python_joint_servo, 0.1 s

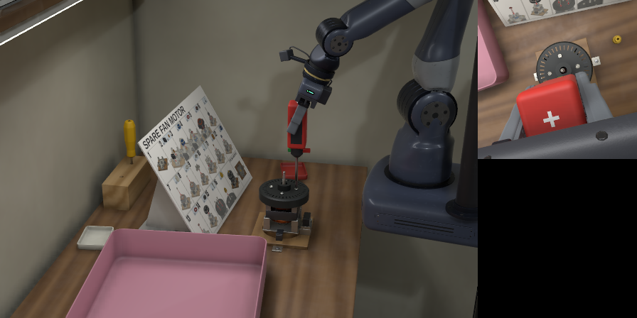R joints -25 -4 124 -9 39 22, 342 109 286, 36 6 -93, 16 -99 0, 42. Torso joints 572. Base. Camera -75 1651 912, 31 -86 -41, -94 -34 0
arm.servo_j([-0.439, -0.064, 2.161, -0.154, 0.687, 0.377])
arm.gripper.move(0.042)
torso.move(0.572)
base.move(0.000, 0.000, 0.000)

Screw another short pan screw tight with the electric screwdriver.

arm.servo_j([-0.433, -0.073, 2.148, -0.136, 0.717, 0.345])
arm.gripper.move(0.032)
